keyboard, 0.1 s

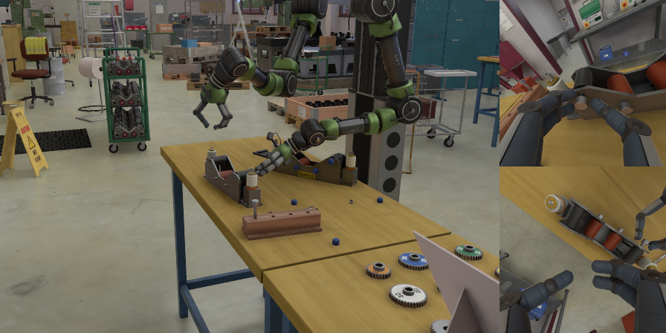R -127 381 1618, -6 100 -5, 91 4 -42, 23, tips 0 -21 129, 12 20 131, -12 20 131. L 27 510 1546, -70 34 -63, -44 49 75, 22, tips 0 20 145, 12 -19 147, -12 -19 147. Base. Camera 595, 0 30 95, 100 0 0

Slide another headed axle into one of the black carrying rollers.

L> d5 r1 w2
